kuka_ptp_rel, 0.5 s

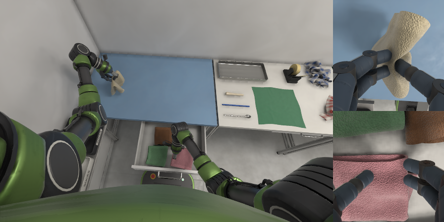R joints -32 -2 76 23 -106 37, 303 -31 719, 0 0 -100, 100 -7 0, 38, tips 0 -28 145, 12 27 147, -12 27 147. L joints 26 36 65 42 -107 71, 654 411 969, 17 0 -98, 1 -100 0, 1, tips 0 15 144, 12 -4 146, -12 -3 145. Torso joints 707. Base. Head 6 63. Camera 97 8 1692, 45 4 -89, 10 -99 0

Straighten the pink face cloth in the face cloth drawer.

R: PTP_REL {A1 -0.95, A2 2.12, A3 -6.13, A4 -3.08, A5 2.05, A6 -5.75}
R: GRIP(39.3)
L: PTP_REL {A1 0.00, A2 -0.03, A3 0.06, A4 0.00, A5 -0.02, A6 0.02}
L: GRIP(0.0)
